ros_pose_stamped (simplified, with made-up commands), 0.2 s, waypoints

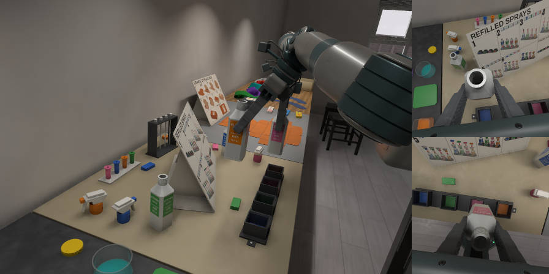R 453 38 269, 0 1 -100, 0 -100 -1, 54. L 536 294 326, 50 1 -86, 1 -100 0, 54. Base. Camera 383 1023 563, 31 -88 -36, -93 -36 9
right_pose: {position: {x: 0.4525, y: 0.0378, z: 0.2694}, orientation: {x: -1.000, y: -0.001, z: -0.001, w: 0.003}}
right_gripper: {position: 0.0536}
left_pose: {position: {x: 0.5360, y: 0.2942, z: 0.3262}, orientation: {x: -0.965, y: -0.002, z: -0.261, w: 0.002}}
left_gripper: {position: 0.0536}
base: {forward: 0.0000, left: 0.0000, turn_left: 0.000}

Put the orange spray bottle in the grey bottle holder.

right_pose: {position: {x: 0.4544, y: 0.0388, z: 0.2686}, orientation: {x: -1.000, y: -0.001, z: 0.000, w: 0.001}}
right_gripper: {position: 0.0495}
left_pose: {position: {x: 0.5379, y: 0.2951, z: 0.3251}, orientation: {x: -0.966, y: -0.002, z: -0.260, w: 0.001}}
left_gripper: {position: 0.0500}
base: {forward: -0.0131, left: -0.0104, turn_left: 0.000}
